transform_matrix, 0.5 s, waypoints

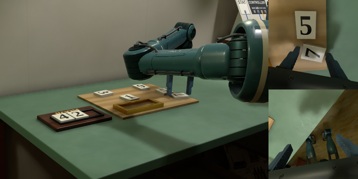R 416 4 280, 0 0 -100, 0 -100 0, 110. L 515 311 29, 0 0 -100, 36 -93 0, 66. Base. Camera -773 468 385, 96 0 -27, 1 -100 5
right matrix: 1.000 0.000 0.000 0.416 0.000 -1.000 0.000 0.004 0.000 0.000 -1.000 0.280; gripper: 0.110
left matrix: 0.931 0.365 0.003 0.515 0.365 -0.931 0.004 0.311 0.004 -0.003 -1.000 0.029; gripper: 0.066
base: 0.000 0.000 0.000

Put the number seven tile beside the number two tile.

left matrix: 0.931 0.364 0.002 0.514 0.364 -0.931 0.004 0.311 0.004 -0.003 -1.000 0.026; gripper: 0.044
